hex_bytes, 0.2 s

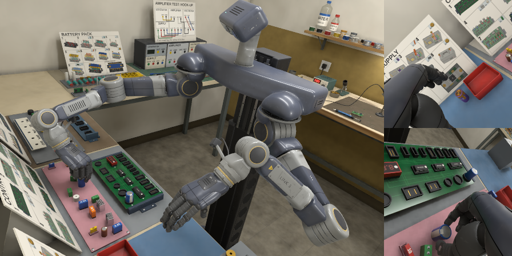R -299 698 810, 0 100 1, 96 1 -28, 15, tips 15 26 124, 15 68 126, 6 43 74, -10 40 66, -21 40 59. L 60 550 531, -17 98 -9, 86 20 48, 96, tips 15 12 123, 21 -106 124, 4 -106 125, -13 -107 122, -28 -104 102. Base. Camera 741, 7 48 87, 99 -14 0

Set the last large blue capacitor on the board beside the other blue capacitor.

7FE7FF81B800800800E7D8018178008017C97F5800800800800800800800800800800800800800800800000800800800800800800800800800800800800800800800800800800
